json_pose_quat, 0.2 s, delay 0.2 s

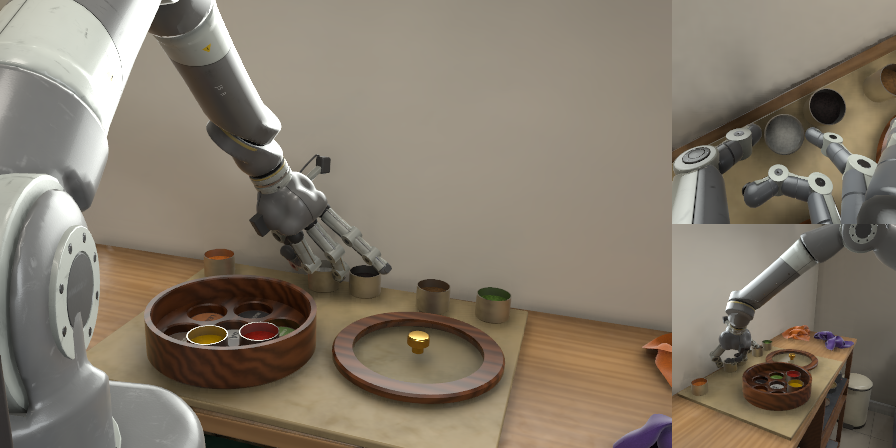R 826 -74 55, 35 -36 -87, -67 -74 4, 57, tips 0 -41 176, 30 126 155, 0 39 178, -30 -25 119. Base. Camera -248 -234 498, 94 12 -33, 14 -99 3
{"arm": {"position": [0.826, -0.074, 0.055], "rotation": [0.109, 0.903, -0.343, 0.235], "gripper": 0.057, "thumb": [0.000, -0.041, 0.176], "index": [0.030, 0.126, 0.155], "middle": [0.000, 0.039, 0.178], "ring": [-0.030, -0.025, 0.119]}, "base": [0.000, 0.000, 0.000]}

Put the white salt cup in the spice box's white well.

{"arm": {"position": [0.827, -0.073, 0.054], "gripper": 0.044, "thumb": [0.000, -0.034, 0.176], "index": [0.030, 0.126, 0.156], "middle": [0.000, 0.033, 0.178]}}
